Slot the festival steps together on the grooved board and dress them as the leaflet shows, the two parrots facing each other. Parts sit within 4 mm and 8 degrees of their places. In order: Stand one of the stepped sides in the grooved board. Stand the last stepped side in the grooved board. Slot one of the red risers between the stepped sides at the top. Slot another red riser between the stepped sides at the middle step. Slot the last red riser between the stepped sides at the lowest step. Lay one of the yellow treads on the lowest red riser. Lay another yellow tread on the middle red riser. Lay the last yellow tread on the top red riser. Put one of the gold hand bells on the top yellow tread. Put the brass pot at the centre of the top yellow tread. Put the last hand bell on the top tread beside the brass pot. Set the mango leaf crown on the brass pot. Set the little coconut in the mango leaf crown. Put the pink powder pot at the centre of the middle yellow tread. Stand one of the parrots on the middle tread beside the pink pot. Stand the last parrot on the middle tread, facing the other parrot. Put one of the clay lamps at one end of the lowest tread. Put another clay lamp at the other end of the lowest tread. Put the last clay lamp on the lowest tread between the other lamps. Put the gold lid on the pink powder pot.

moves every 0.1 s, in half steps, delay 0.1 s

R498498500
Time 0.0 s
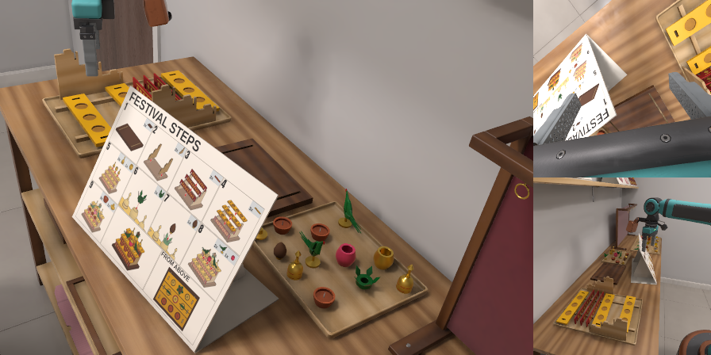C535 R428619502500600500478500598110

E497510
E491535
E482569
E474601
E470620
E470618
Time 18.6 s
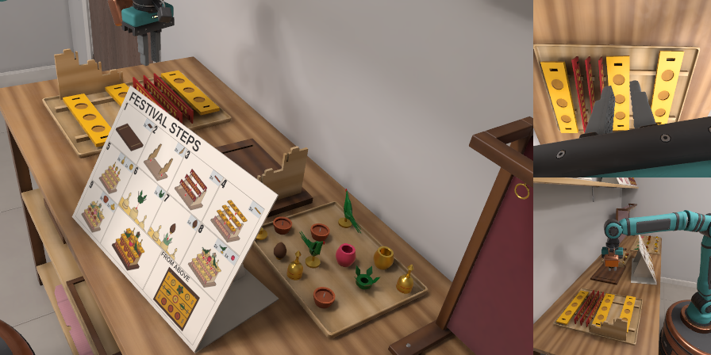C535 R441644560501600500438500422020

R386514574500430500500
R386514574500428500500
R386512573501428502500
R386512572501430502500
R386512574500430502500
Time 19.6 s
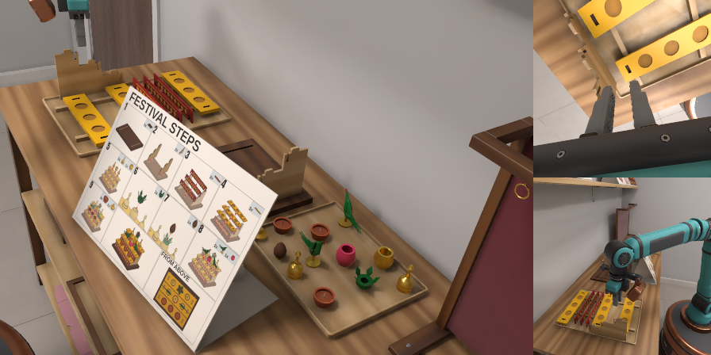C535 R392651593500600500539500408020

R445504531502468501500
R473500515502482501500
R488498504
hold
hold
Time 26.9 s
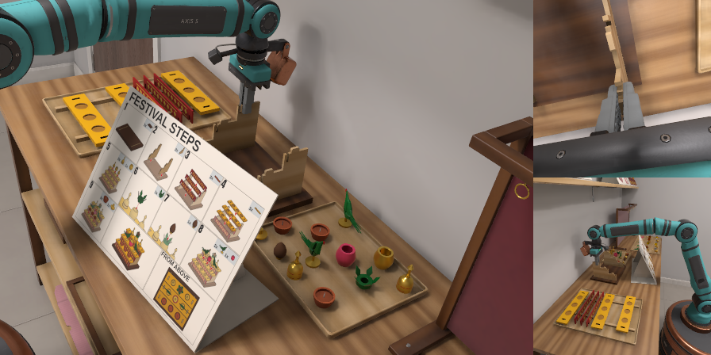C535 R501664546498600500447499585005

R497506498
R498506496
R497502498
R497502498
hold
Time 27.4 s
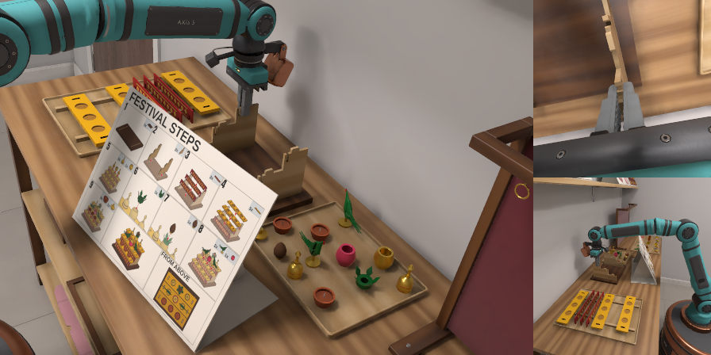C535 R501665546500600500447500585005

hold
R499496497500500500500
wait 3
R498498499500500500513
hold
hold
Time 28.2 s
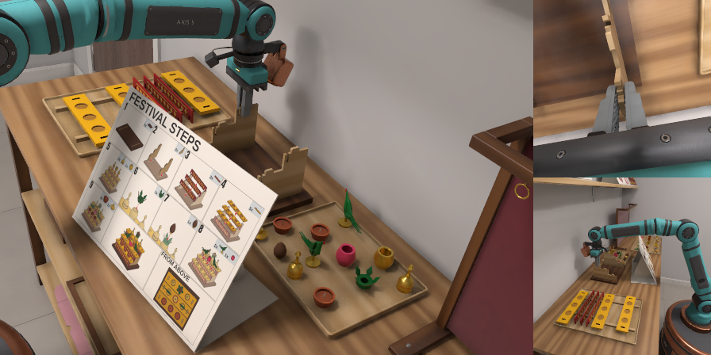C535 R501665546500600500447500585018

hold
R498492496
R499476497
R499452497
R497418501500504500500
R491394506500508500500
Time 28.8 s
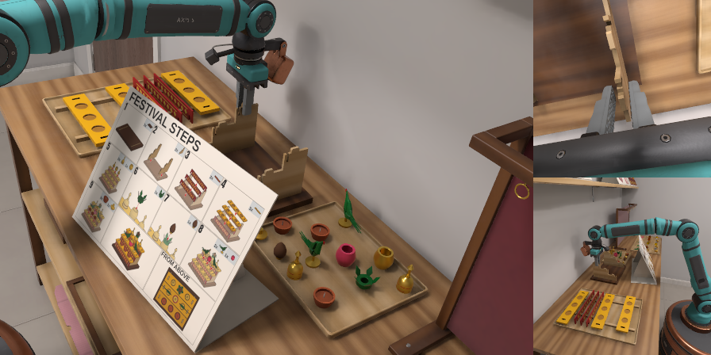C535 R501663546500600500447500585018

R478392528500524500500
R460412551500542500500
R444454576500560500500
R433490590500570500500
R430518596500576500500
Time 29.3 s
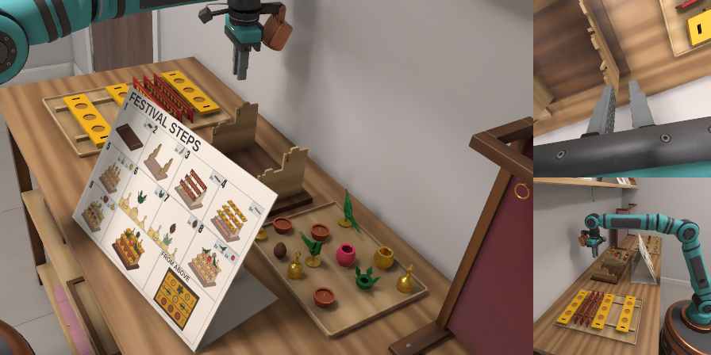C535 R495644554500600499466500594018

R427532598500576500500
R428534596502576500500
R428534596502576500500
R430534595502578500500
R428536597500576500500
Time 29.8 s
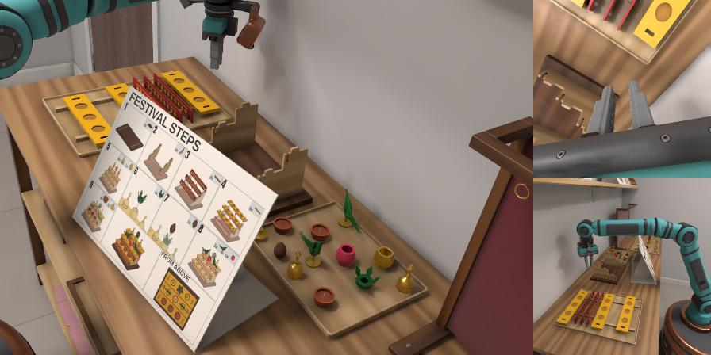C535 R480650576500600500523500597018

R429534596500576500500
R429538594500574500500
R438544584502568499500
R446552569503558500500
R465554545501538501500
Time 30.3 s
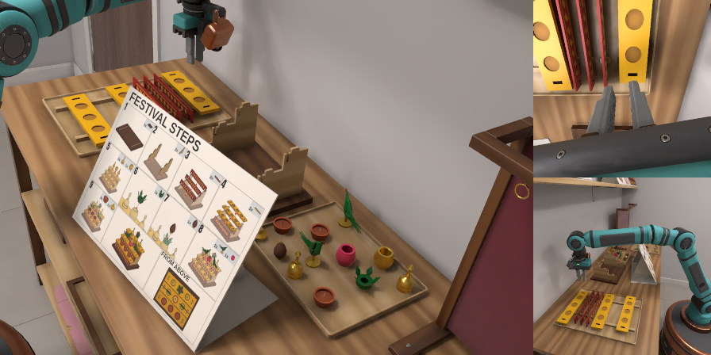C535 R465659597500600499572500569018

R482546522502520501500
R494528505
hold
R497500498
hold
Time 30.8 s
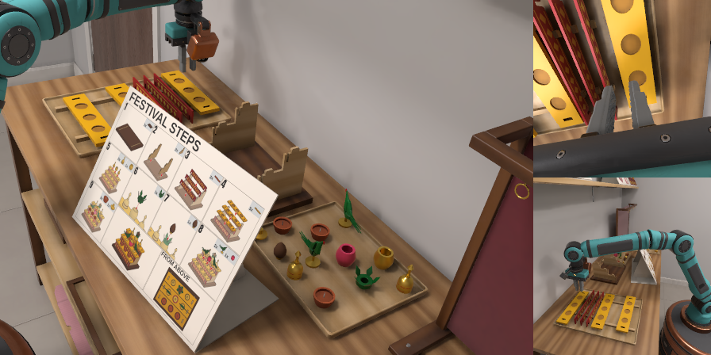C535 R461668603500600500583500556018

hold
hold
R477512494
R457532493
R441558491
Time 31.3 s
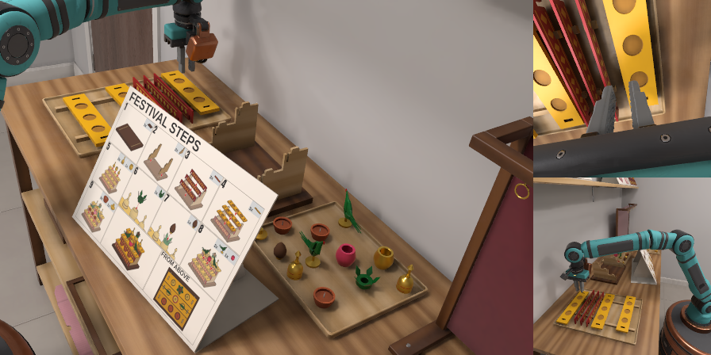C535 R459669603500600500583500556018

R448576491
R466584494
R483582496
R497568498
R499550497
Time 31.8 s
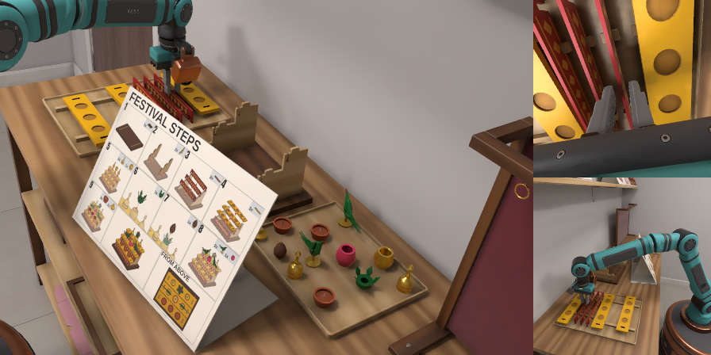C535 R451687602500600500583500556018

R499526497
hold
R498498499
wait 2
R499496497500500500482
hold
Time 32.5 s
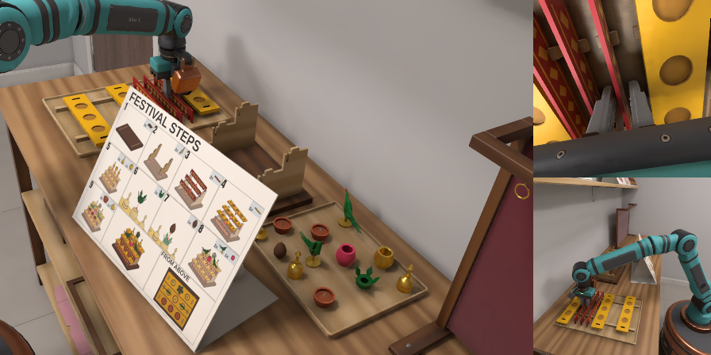C535 R451692602500600500583500556018

hold
hold
R498482499
R498454499
R498418499
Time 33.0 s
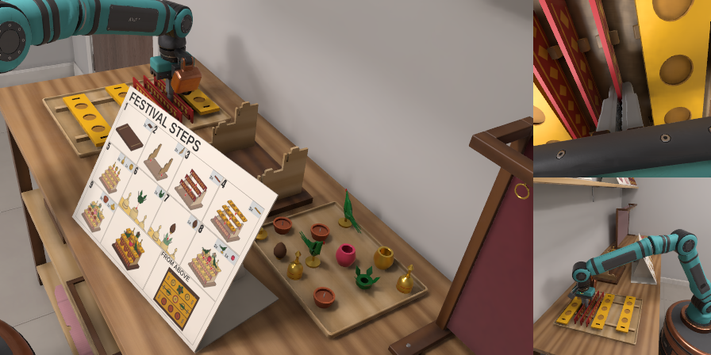C535 R451691602500600500583500556003

R501386496
R507372486
R521370468
R539390446
R557416423
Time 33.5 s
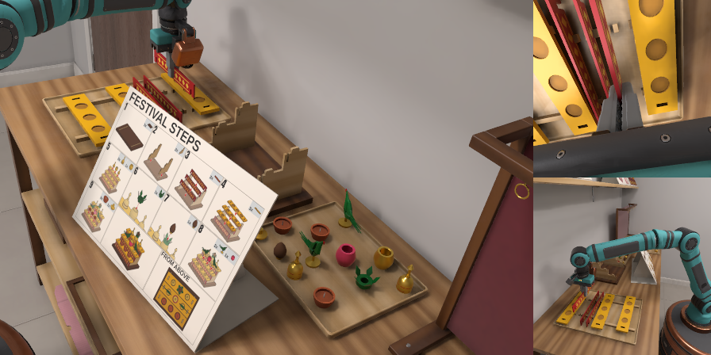C535 R452669600500600500583500556003

R571446406500502500500
R579466394
R582478389
R581484388
R583484389
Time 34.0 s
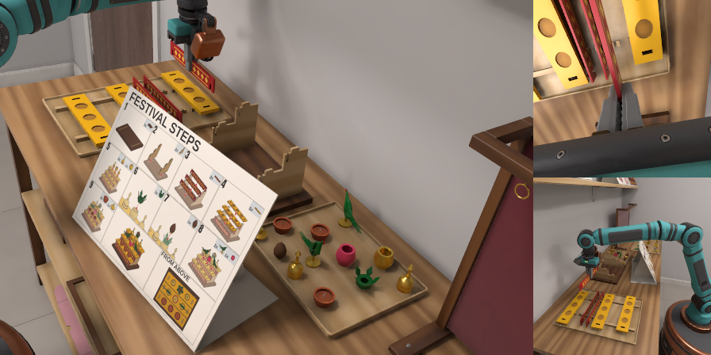C535 R467657581499600500583500555003

R582484391498502499500
R583484389
R583484389
R582484389500502500500
R581484390
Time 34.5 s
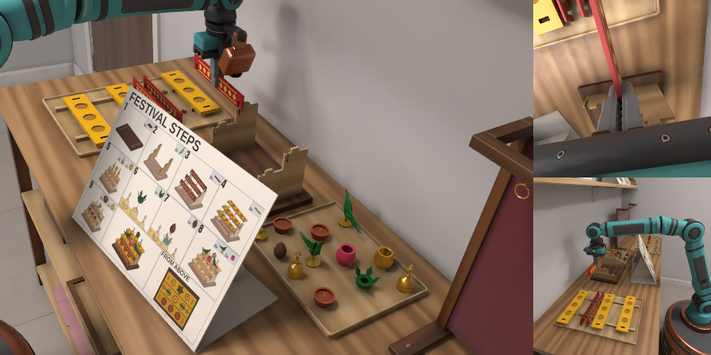C535 R487654554499600500584501555003

R582482389
R583484389499502497500
R581490393
R575504401
R557520420
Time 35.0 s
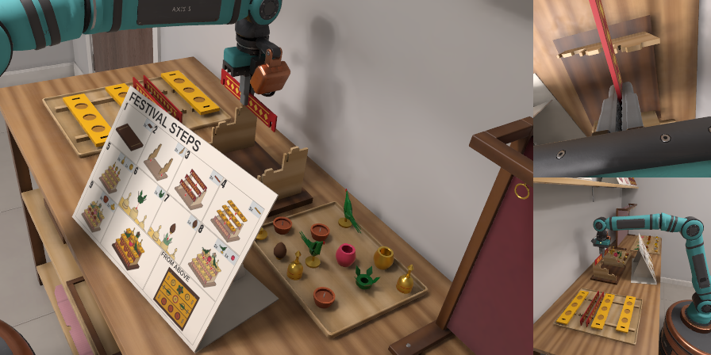C535 R504652533500600500585500553003

R535534451
R514534478
R502520494
hold
hold
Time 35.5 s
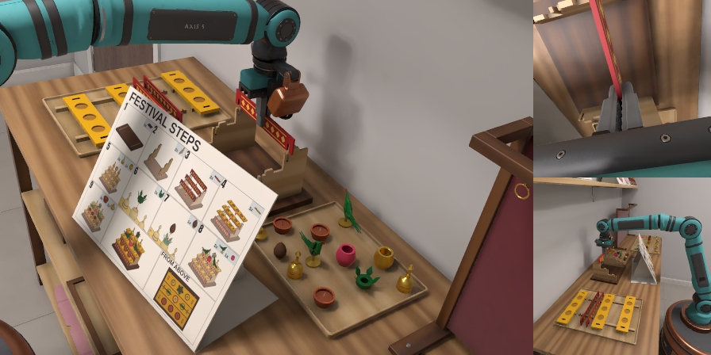C535 R512658523500600500585500553003

hold
hold
R498500499
R499504497
R499508497
R499510497
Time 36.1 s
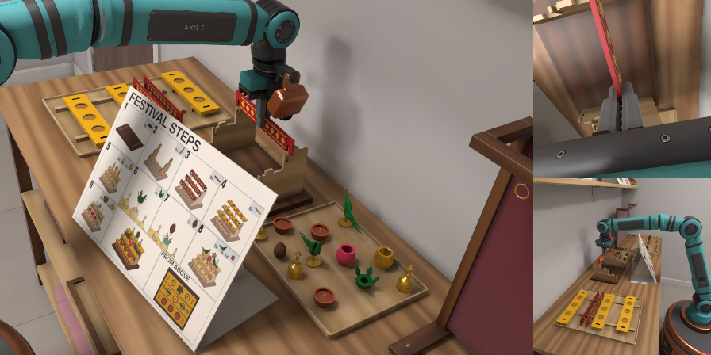C535 R512659523500600500585500553003

R497512498
R497512498
R498510499
R499510497
R499510497
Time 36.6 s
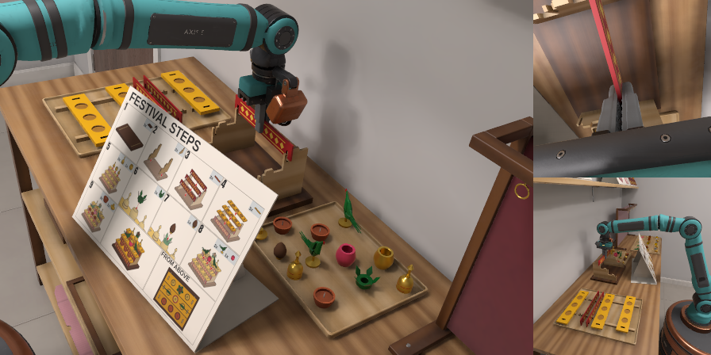C535 R512662523500600500585500553003

R499512497
R498510499
R498512499
R498510499
R499510497
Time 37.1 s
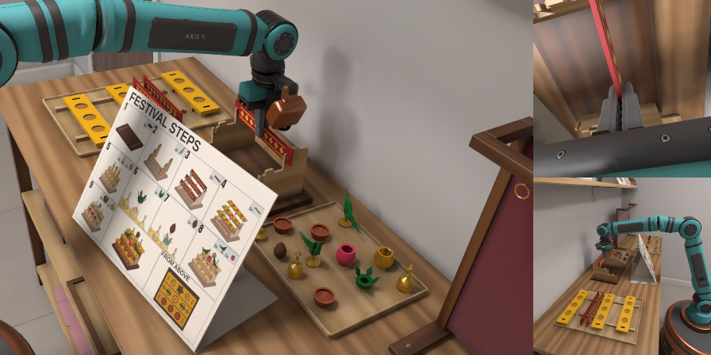C535 R512665523500600500585500553003

R499510497
R499510497
R498510499
R498510499
R497508498
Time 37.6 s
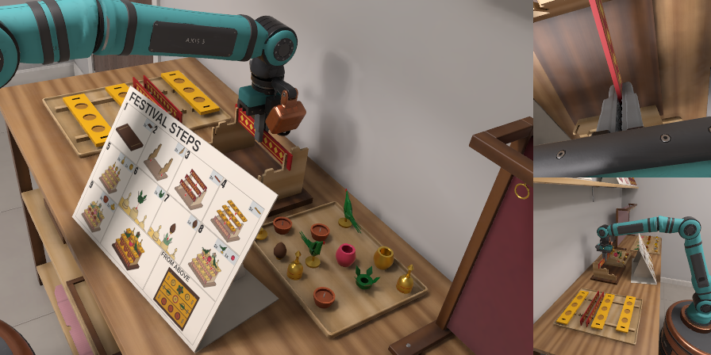C535 R512668523500600500585500553003

R498504496
R499496497
hold
hold
hold
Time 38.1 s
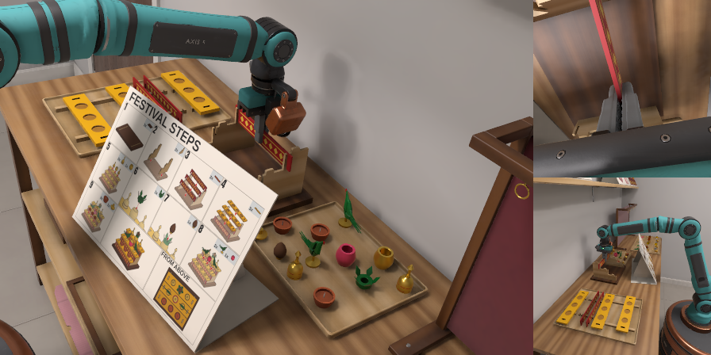C535 R512668523500600500585500553003

hold
hold
R497498498500500500515
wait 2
R499496497
R499488497
R499464497
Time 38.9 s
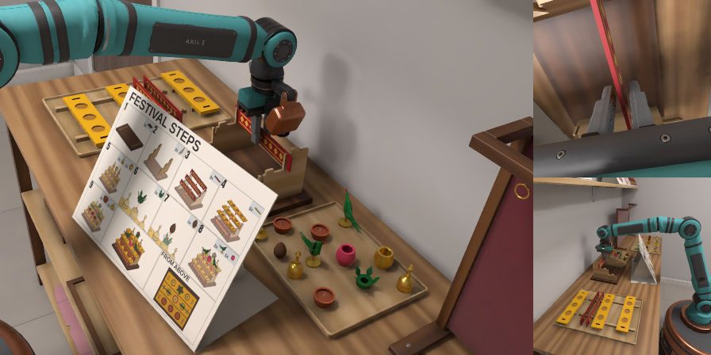C535 R512668523500600500585500553018

R495438504
R482412522
R463410543
R445438569
R430472588
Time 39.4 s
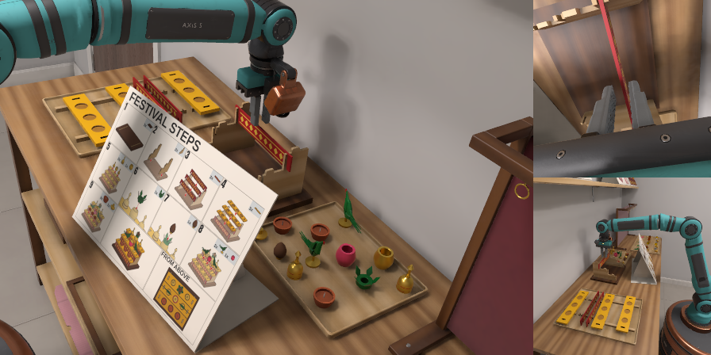C535 R508654527500600500585500553018

R421500599
R419508603
R417510601502498501500
R419510603
R419510602
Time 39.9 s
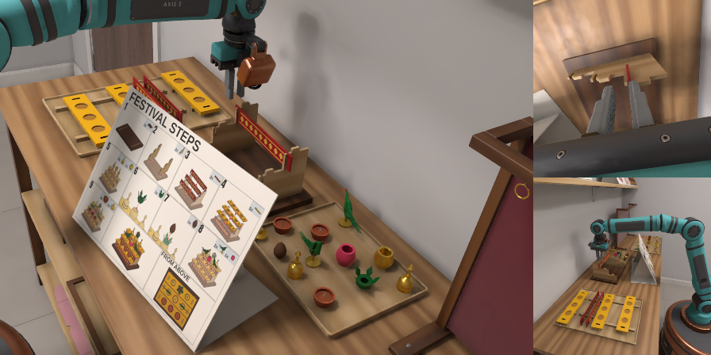C535 R493654547500600499585500553018

R419510600502498501500
R419510600
R419510600
R419510602
R417510601500498500500
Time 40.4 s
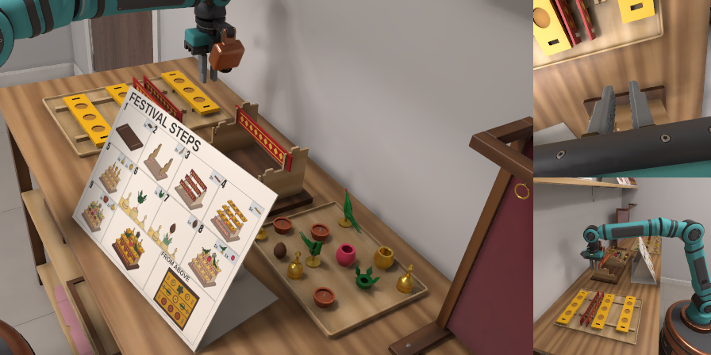C535 R474657572500600500584500555018

R419510602
R421514599
R428524591
R440536573502498501500
R462542547
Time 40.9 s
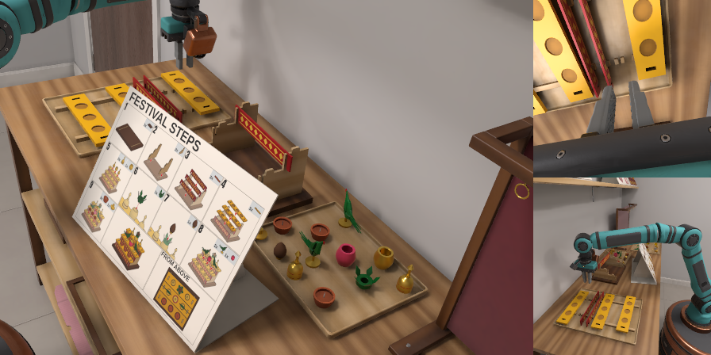C535 R459660592500600499583500555018

R481538521
R495524504
hold
hold
hold
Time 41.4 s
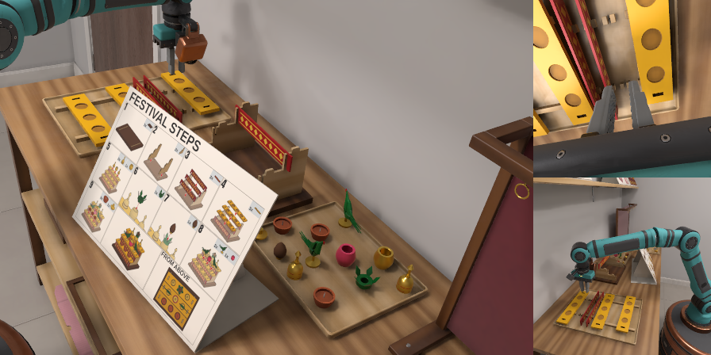C535 R454668598500600500583500556018

R476514496
R454534493
R441560491
R448576491
R468584493
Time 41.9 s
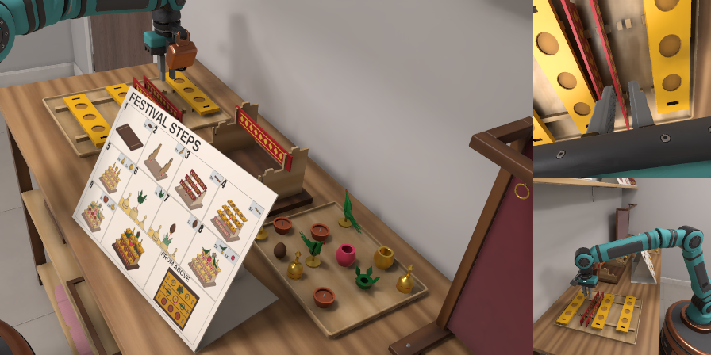C535 R447675598500600500583500556018

R483582496
R494566498
R497550498
R498526499
R499510497
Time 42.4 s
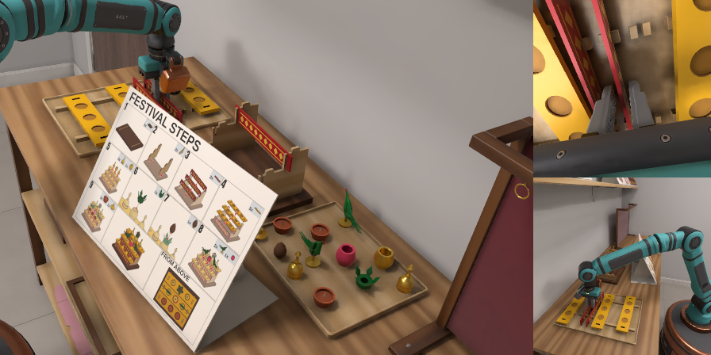C535 R444691597500600500583500556018

hold
hold
hold
R498498499500500500482
hold
hold
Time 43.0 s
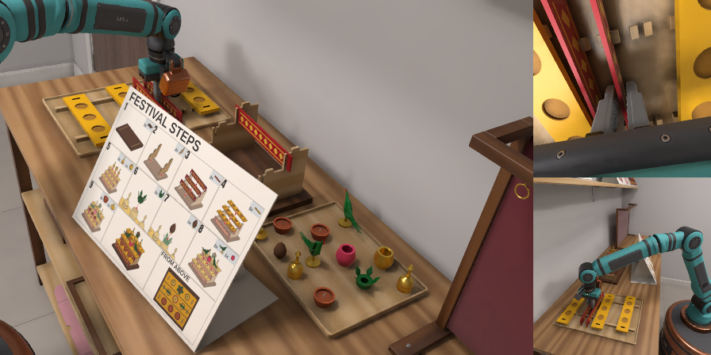C535 R444692597500600500583500556003

hold
R498492499
R498470499
R499440497
R504406491
R509386480
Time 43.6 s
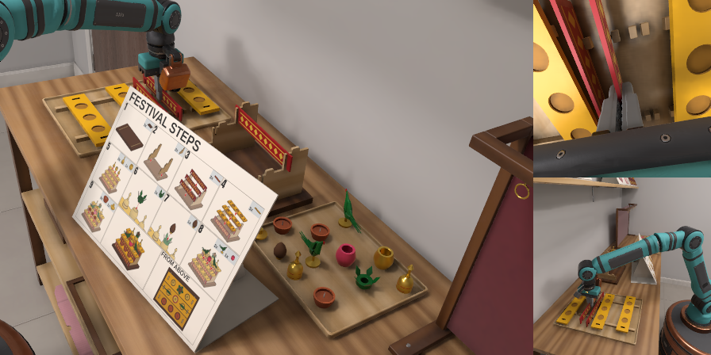C535 R444686597500600500583500556003

R529392454
R545414429502502501500
R562446404
R567464393500502500500
R571474389
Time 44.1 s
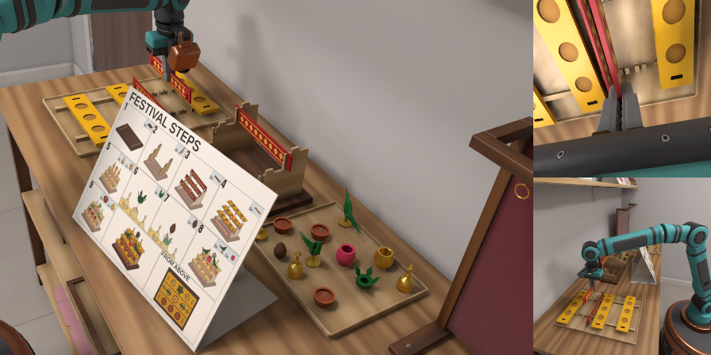C535 R452668584499600501583501555003

R571476389
R573478390
R571478389500502500500
R571478389
R571476389
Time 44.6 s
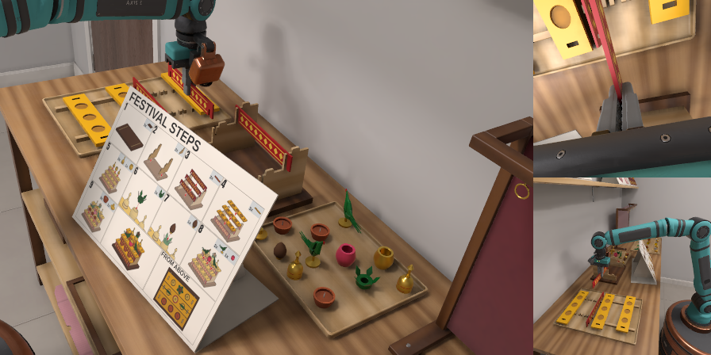C535 R468663561499600501584501555003

R572478389499502497500
R572476389
R572478389
R571478389498502499500
R571482389
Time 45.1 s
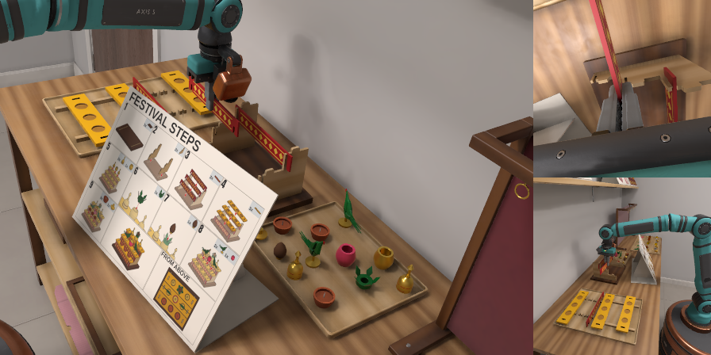C535 R486659534500600501584500554003

R570488390
R561516403
R549542422
R530556453
R514552478
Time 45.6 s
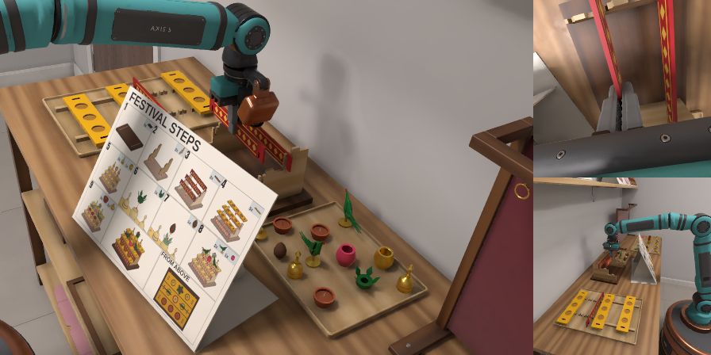C535 R498662516499600501585500553003

R503530492
hold
hold
hold
hold
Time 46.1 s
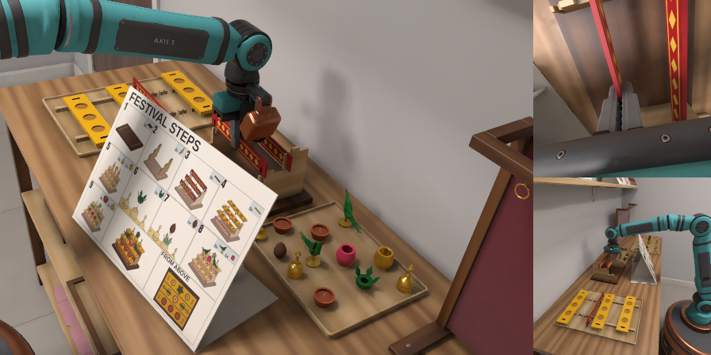C535 R499668514500600500585500553003

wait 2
R498500499
R499504497
R499508497
R499508497
R499510497
R499510497
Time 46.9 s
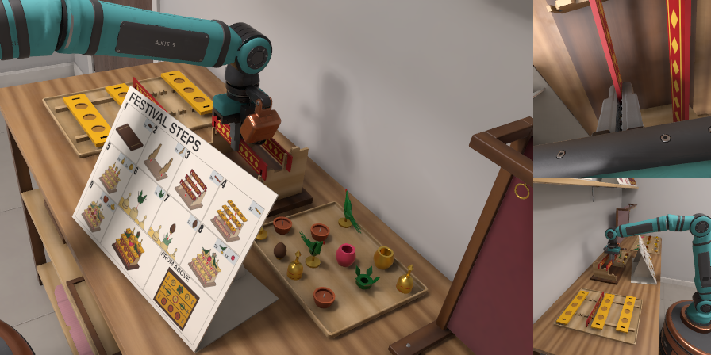C535 R499669514500600500585500553003

R499510497
R498510499
R498510499
R498510499
R499508497
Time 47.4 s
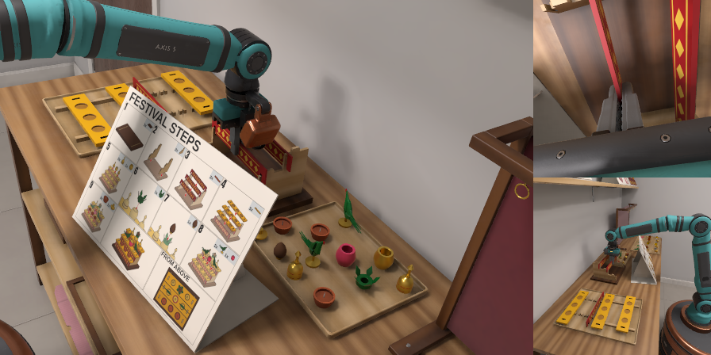C535 R499672514500600500585500553003

R499508497
R499508497
R498510499
R498510499
R498510499
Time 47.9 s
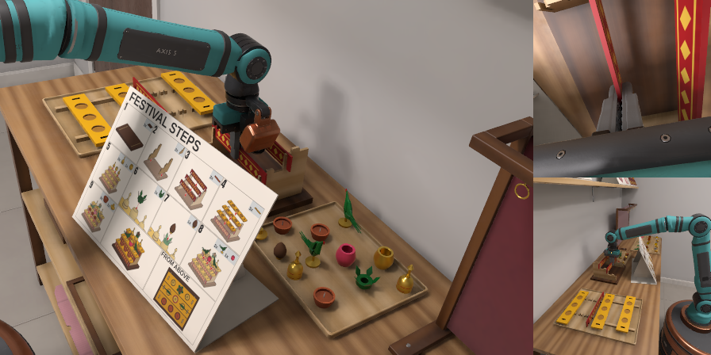C535 R499675514500600500585500553003

R499510497
R498510496
R498510496
R498510499
R498506499
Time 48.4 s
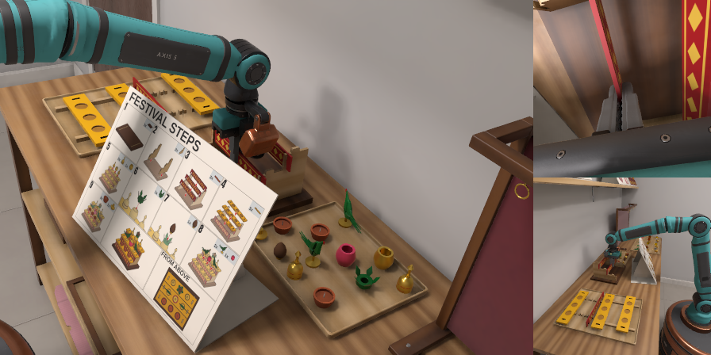C535 R499678514500600500585500553003

hold
R499498497
hold
hold
hold
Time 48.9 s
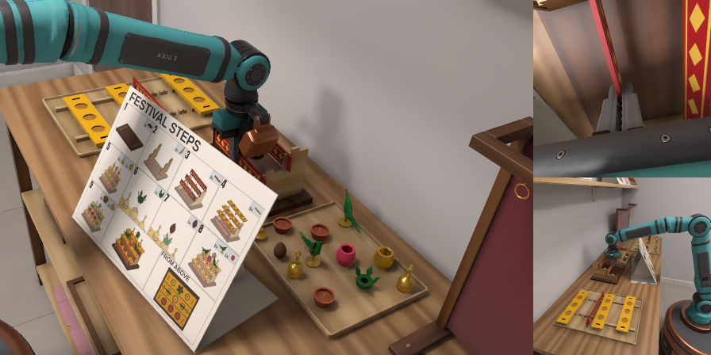C535 R499678514500600500585500553003

hold
hold
R498498499500500500513
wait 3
R498482499
R498456499
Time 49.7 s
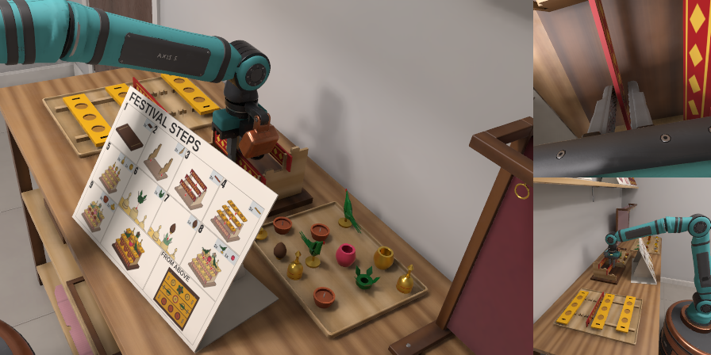C535 R499678514500600500585500553016

R492426509
R478408528
R459414557
R441446586
R430480605
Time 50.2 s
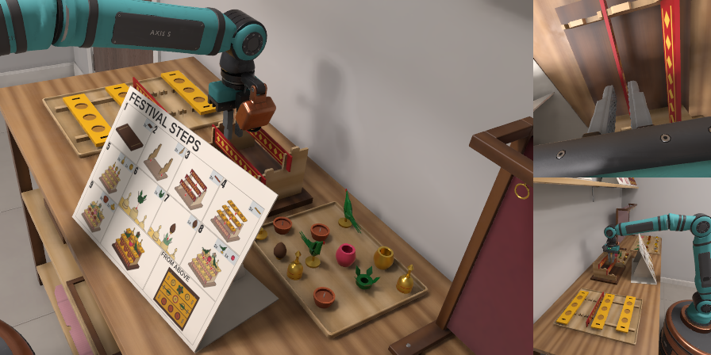C535 R495663521500600500585500553016

R424502613500498500500
R424508613
R423508612502498501500
R424508613
R422508614502498501500
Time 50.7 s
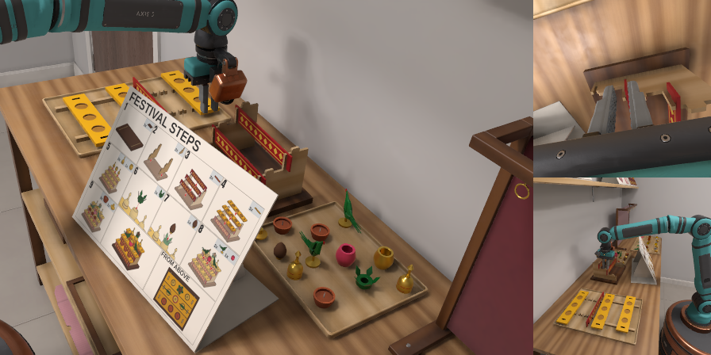C535 R479664545500600500584500554016

R422508614
R422508614
R423508615
R423508615502498501500
R425506611
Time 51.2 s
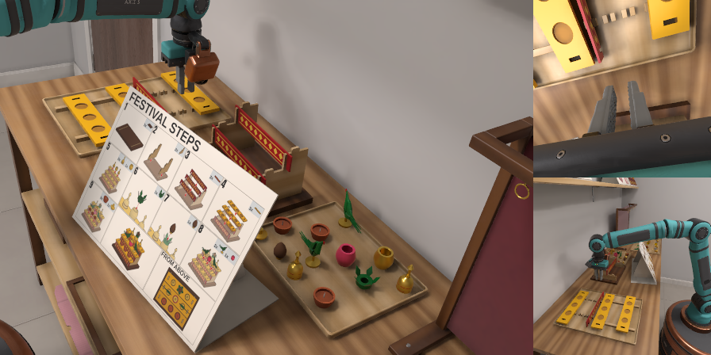C535 R462666571500600499584500555016

R427508608
R435506594
R450504572
R467500546
R484498521
